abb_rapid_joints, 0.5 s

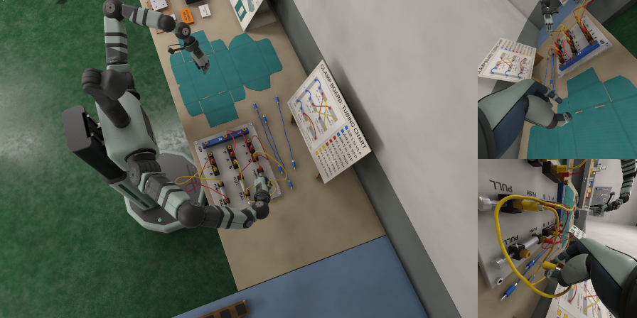R joints 140 53 -7 87 -34 -46 -135, 529 -362 912, 66 18 -73, -21 98 5, 4, tips 12 26 104, 13 47 105, 5 38 53, -8 36 47. L joints 160 59 28 119 37 -33 -86, 421 226 988, -1 0 -100, -45 89 0, 13, tips 12 -22 104, 13 -57 106, 6 -37 62, -8 -34 55. Torso joints 657. Base. Camera 324 -747 2408, 8 33 -94, 94 -33 -4
T_ROB_R: MoveAbsJ [140.0,53.0,-7.3,86.7,-33.5,-45.8,-134.8], vmax, fine, tool0;
T_ROB_R: g_MoveTo 3.5;
T_ROB_R: Set_thumb [12.3,26.3,104.2];
T_ROB_R: Set_index [13.4,47.2,105.2];
T_ROB_R: Set_middle [5.4,37.6,52.6];
T_ROB_R: Set_ring [-8.2,36.0,46.8];
T_ROB_L: MoveAbsJ [160.2,59.1,28.4,119.5,36.9,-32.6,-85.8], vmax, fine, tool0;
T_ROB_L: g_MoveTo 12.5;
T_ROB_L: Set_thumb [12.2,-21.9,104.5];
T_ROB_L: Set_index [12.8,-57.3,105.6];
T_ROB_L: Set_middle [5.5,-36.7,62.3];
T_ROB_L: Set_ring [-8.1,-33.6,55.5];
Set_torso [657.5];
Set_base [0.0,0.0,0.0];

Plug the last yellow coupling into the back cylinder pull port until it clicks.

T_ROB_R: MoveAbsJ [138.1,53.4,-7.1,86.7,-34.4,-44.8,-136.3], vmax, fine, tool0;
T_ROB_R: g_MoveTo 0.0;
T_ROB_R: Set_thumb [13.6,39.1,100.3];
T_ROB_R: Set_index [15.3,34.8,100.3];
T_ROB_R: Set_middle [5.3,37.6,53.1];
T_ROB_L: g_MoveTo 12.6;
T_ROB_L: Set_thumb [12.1,-21.8,104.4];
T_ROB_L: Set_index [12.6,-57.8,105.5];
T_ROB_L: Set_middle [5.5,-36.7,62.4];
T_ROB_L: Set_ring [-8.2,-33.5,54.8];
Set_base [-0.1,-0.2,0.0];
